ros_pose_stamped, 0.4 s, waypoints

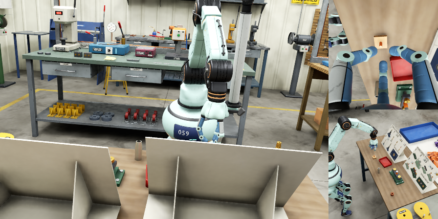R 480 148 128, 1 1 -100, 91 -40 1, 28, tips 0 -22 146, 19 11 146, -19 11 146. Base. Camera 1483 193 561, -93 -21 -32, -24 97 6
pose: {position: {x: 0.4802, y: 0.1476, z: 0.1280}, orientation: {x: -0.838, y: -0.546, z: -0.008, w: 0.001}}
gripper: {position: 0.0275}
thumb: {thumb_x: 0.0000, thumb_y: -0.0217, thumb_z: 0.1462}
index: {index_x: 0.0189, index_y: 0.0109, index_z: 0.1464}
middle: {middle_x: -0.0188, middle_y: 0.0109, middle_z: 0.1463}
base: {forward: 0.0000, left: 0.0000, turn_left: 0.000}

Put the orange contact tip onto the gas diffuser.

pose: {position: {x: 0.4763, y: 0.1237, z: 0.0965}, orientation: {x: -0.797, y: -0.604, z: 0.000, w: 0.000}}
gripper: {position: 0.0277}
thumb: {thumb_x: 0.0000, thumb_y: -0.0219, thumb_z: 0.1463}
index: {index_x: 0.0189, index_y: 0.0111, index_z: 0.1459}
middle: {middle_x: -0.0191, middle_y: 0.0113, middle_z: 0.1461}
base: {forward: -0.0007, left: -0.0004, turn_left: 0.000}
